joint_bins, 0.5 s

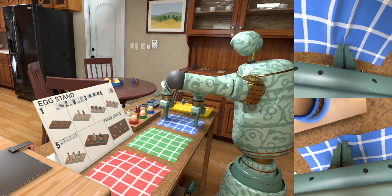R joints 89 -9 -77 58 106 -116 105, 559 81 793, 1 0 -100, -3 -100 0, 2. L joints 113 26 -112 132 107 -85 129, 361 88 793, 0 1 -100, -3 -100 -1, 2. Torso joints 193. Base. Camera 111 1163 1252, 46 -84 -28, -87 -49 4

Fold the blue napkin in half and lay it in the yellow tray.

132 129 129 132 134 124 133 0 134 128 130 130 135 127 128 0 128 128 128 128
